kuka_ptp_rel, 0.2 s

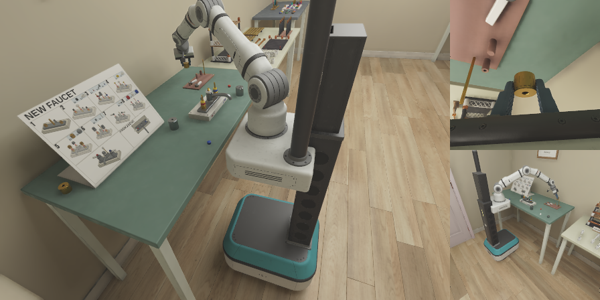R joints 36 55 64 -25 32 -138, 681 -515 966, 28 -48 -83, 87 49 0, 33. Torso joints 525. Base. Camera -87 745 1457, 31 -70 -64, -93 -35 -8

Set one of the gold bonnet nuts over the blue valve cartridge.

PTP_REL {A1 -0.59, A2 -7.21, A3 11.14, A4 -5.13, A5 -2.40, A6 7.05}
GRIP(27.2)
